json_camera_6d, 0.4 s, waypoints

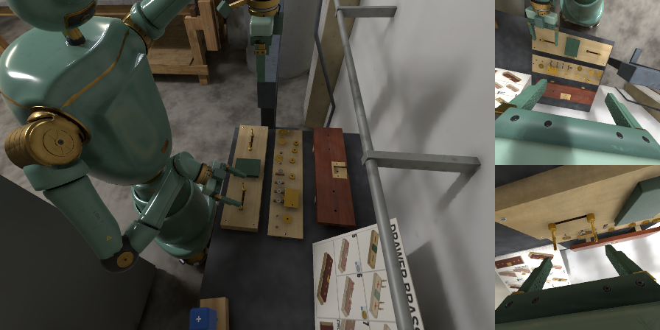R -26 83 799, 86 38 33, 14 -81 57, 100. L 41 -265 606, 6 57 82, 13 -82 56, 110. Base. Camera 811, -6 -57 -82
{"right": {"position": [-0.026, 0.083, 0.799], "rotation": [-0.488, 0.439, 0.755, 0.144, -0.812, 0.565], "gripper": 0.100}, "left": {"position": [0.041, -0.265, 0.606], "rotation": [-0.990, -0.073, 0.123, 0.130, -0.816, 0.564], "gripper": 0.110}, "base": [0.000, 0.000, 0.000]}

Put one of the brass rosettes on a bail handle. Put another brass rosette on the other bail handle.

{"right": {"position": [-0.018, 0.053, 0.777], "rotation": [-0.843, 0.202, 0.498, 0.140, -0.812, 0.566], "gripper": 0.046}, "left": {"position": [0.042, -0.265, 0.606], "rotation": [-0.990, -0.073, 0.123, 0.130, -0.816, 0.564], "gripper": 0.110}, "base": [0.000, 0.000, 0.000]}
